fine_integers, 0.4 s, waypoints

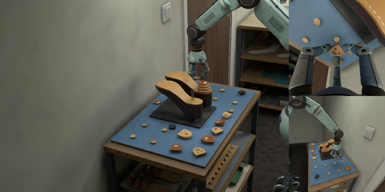R 547 -100 129, 0 0 -100, 97 23 0, 33, tips 0 -25 146, 20 12 145, -22 13 146. Base. Camera -188 1582 1001, 47 -75 -47, -86 -50 -7
54701,-10034,12896,19488,24628,61,3303,0,-2493,14571,2006,1157,14463,-2197,1284,14560,0,0,0

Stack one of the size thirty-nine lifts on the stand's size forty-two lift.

50442,-3899,21284,26211,17512,-239,1737,0,-1743,14320,1200,650,14123,-1246,581,14160,0,22,0
